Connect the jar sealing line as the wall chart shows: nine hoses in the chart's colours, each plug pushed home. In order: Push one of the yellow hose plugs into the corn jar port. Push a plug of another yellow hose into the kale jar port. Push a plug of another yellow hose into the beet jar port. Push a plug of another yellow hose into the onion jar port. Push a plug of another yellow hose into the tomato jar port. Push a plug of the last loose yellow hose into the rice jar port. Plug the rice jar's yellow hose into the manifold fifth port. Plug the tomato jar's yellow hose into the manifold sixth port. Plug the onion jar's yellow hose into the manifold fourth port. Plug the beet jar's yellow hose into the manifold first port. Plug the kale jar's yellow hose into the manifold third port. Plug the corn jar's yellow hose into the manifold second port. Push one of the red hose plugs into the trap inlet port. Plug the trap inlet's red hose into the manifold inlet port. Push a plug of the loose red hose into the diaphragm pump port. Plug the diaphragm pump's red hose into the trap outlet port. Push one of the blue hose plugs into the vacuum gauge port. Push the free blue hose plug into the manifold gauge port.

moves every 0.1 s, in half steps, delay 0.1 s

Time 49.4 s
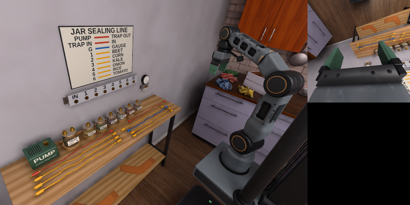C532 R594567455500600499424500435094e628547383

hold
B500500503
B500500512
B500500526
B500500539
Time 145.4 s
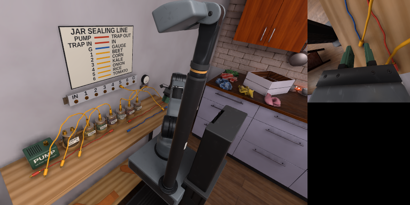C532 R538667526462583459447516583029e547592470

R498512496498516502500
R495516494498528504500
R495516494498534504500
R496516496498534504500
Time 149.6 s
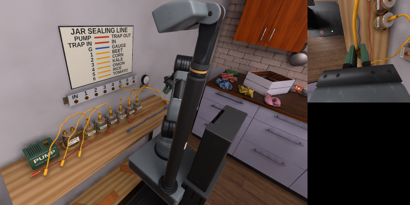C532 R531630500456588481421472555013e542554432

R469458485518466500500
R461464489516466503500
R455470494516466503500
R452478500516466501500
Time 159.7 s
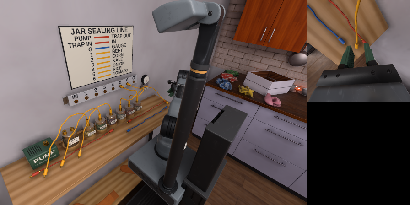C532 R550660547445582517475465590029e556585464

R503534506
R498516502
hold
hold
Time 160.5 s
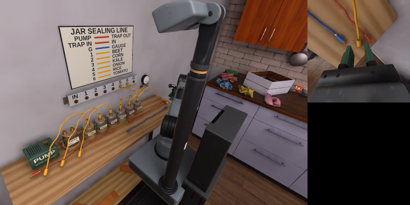C532 R551670549444581514482471594029e558593468

R478542506485508507500
R476544506490504505500
R480534504496502502500
R488524503
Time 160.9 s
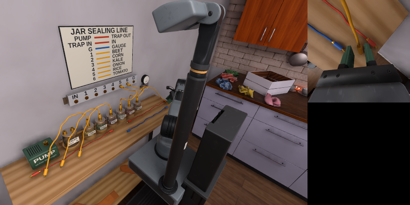C532 R546679550440580508488481598029e557603472

R494512501
hold
hold
hold
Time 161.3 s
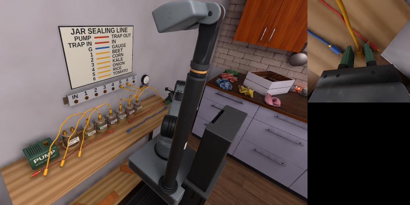C532 R544683550440580508489482598029e556605473

R500500500500500500470
hold
hold
hold
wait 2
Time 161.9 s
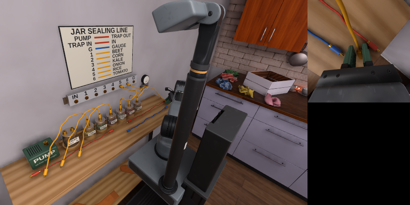C532 R544682550440580508489482598015e556605473

hold
hold
R502496500
R504474498
R501448494
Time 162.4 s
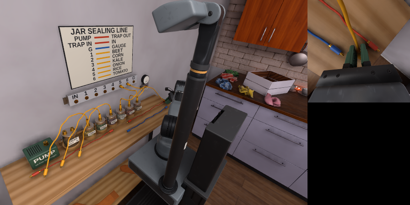C532 R545682550440580508489482598013e556605473

R491424487502492498500
R478410480505484494500
R470410475507476491500
R468420473509470491500
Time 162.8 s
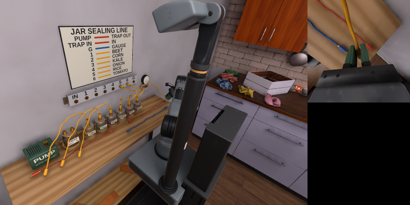C532 R543667548441581507483480597013e554593469

R466432473509466489500
R463440471511466489500
R461446469511466489500
R459450467511466489500
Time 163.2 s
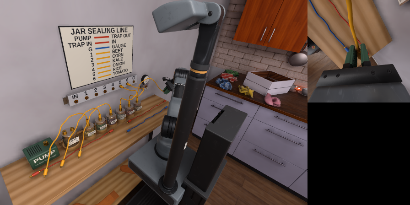C532 R535652542447585500460475588013e549581463

R453454466511464489500
R451458464511466489500
R451462462511466491500
R448464460511466491500
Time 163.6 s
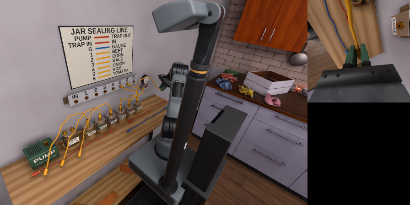C532 R526642535455589495437472572013e542572457

R448466460509466491500
R449468462509466491500
R447470462511466491500
R446468460511464493500
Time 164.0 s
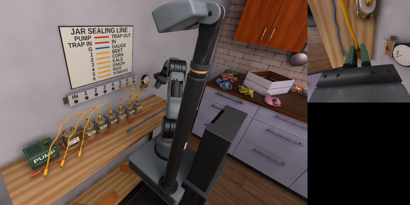C532 R515635526463592492419472551013e536565449

R446468460511464493500
R446468460511466493500
R446468460511466493500
R447468462511466493500
